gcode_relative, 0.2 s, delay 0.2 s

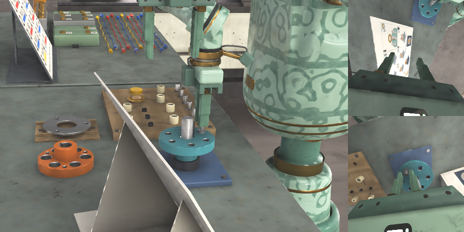R 295 140 89, 0 1 -100, -3 100 1, 18. L 411 385 303, -1 -9 -100, -100 -1 1, 59. Base. Camera 565 1196 515, -18 -91 -36, -98 18 4

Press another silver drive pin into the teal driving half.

T1 G91 G1 X-3.1 Y-18.9 Z5.9 A0.0 B0.0 C0.0 S25.6
